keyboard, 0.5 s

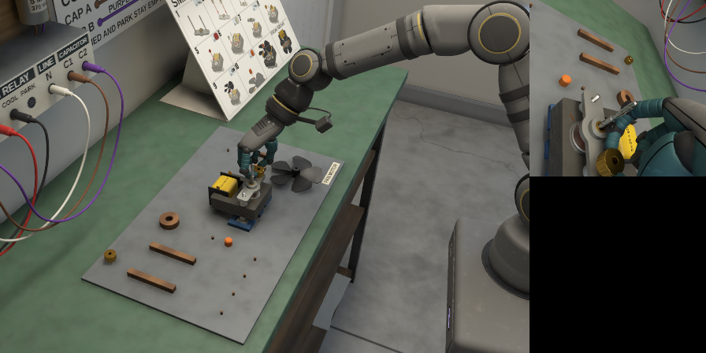R 6 674 832, 0 100 0, -91 0 -41, 2, tips 5 28 91, 24 48 92, 5 37 59. Base. Camera 1608, 2 63 77, 100 -3 0

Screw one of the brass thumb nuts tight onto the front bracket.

> x2 thumb 5 -2 0 index -4 2 -1
